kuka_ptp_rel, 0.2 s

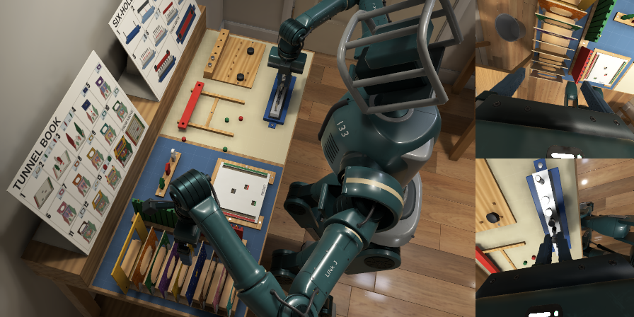R joints 88 80 -92 137 -93 87 -33, 304 -290 901, 1 2 -100, -100 1 0, 12. L joints 111 72 -83 105 -76 114 -144, 384 372 1084, -1 0 -100, 0 -100 0, 110. Torso joints 352. Base. Camera 223 770 2067, 11 -53 -84, -97 -26 4

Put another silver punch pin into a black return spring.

R: PTP_REL {A1 -1.51, A2 -0.17, A3 -0.95, A4 -0.23, A5 -1.94, A6 -1.49, A7 0.06}
R: GRIP(0.2)
